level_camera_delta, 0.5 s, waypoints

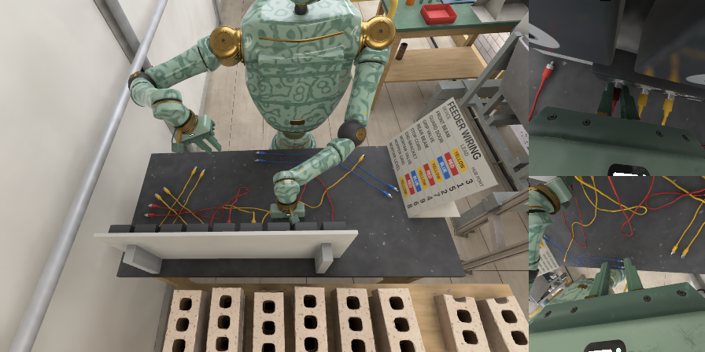R -211 654 496, 35 94 0, -94 35 -5, 26. L 22 886 280, 2 87 -49, -100 2 0, 14. Base. Camera 969, -6 86 51, 100 7 0

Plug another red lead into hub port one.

R500501497500500500500 L500501499498500501512 B500500500
